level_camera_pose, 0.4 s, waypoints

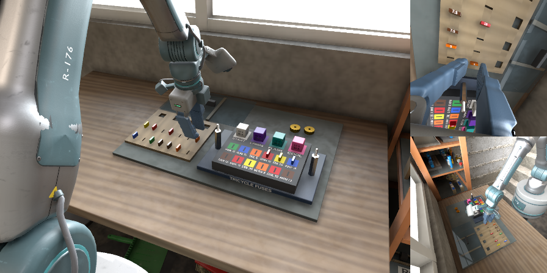R -38 497 705, 9 98 17, 44 -19 87, 23. Base. Camera 559, -2 60 80, 100 4 0
R490624426509598517544481587023 B500500500

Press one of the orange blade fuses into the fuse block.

R490626427509598517544481587023
